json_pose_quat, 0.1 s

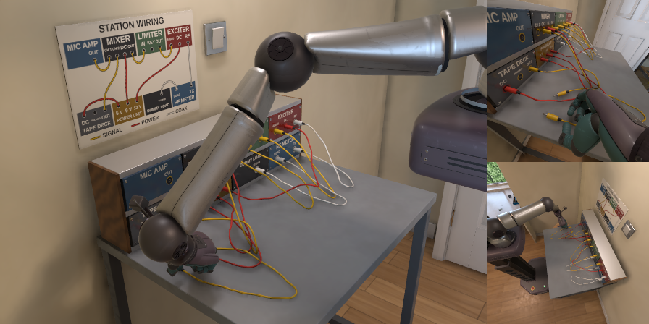R 518 312 25, 46 -2 -89, -5 -100 0, 6, tips 17 32 107, 18 62 108, 6 43 74, -10 40 66, -21 39 60. Base. Camera -76 785 594, 61 -68 -41, -76 -65 -3
{"arm": {"position": [0.518, 0.312, 0.025], "rotation": [0.005, 0.972, -0.023, 0.235], "gripper": 0.006, "thumb": [0.017, 0.032, 0.107], "index": [0.018, 0.062, 0.108], "middle": [0.006, 0.043, 0.074], "ring": [-0.010, 0.040, 0.066], "little": [-0.021, 0.039, 0.060]}, "base": [0.000, 0.000, 0.000]}

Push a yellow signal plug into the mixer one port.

{"arm": {"position": [0.531, 0.308, 0.007], "rotation": [0.003, 0.972, -0.015, 0.236], "gripper": 0.007, "index": [0.017, 0.062, 0.108], "middle": [0.006, 0.043, 0.073]}}
